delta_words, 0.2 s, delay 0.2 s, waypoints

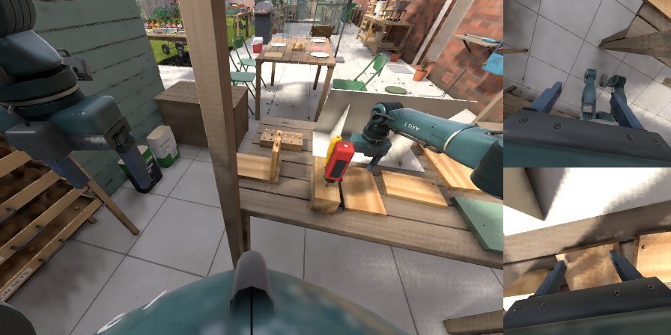R 387 459 486, -1 100 0, 98 1 -21, 82. L -216 207 188, 1 100 -1, 100 -1 0, 89. Base. Head 0 44. Camera 500, 0 69 72, 100 0 0

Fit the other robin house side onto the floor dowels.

R right 1 down 23 tipaway 0 L right 1 down 1 away 1 cw 1 B500500500
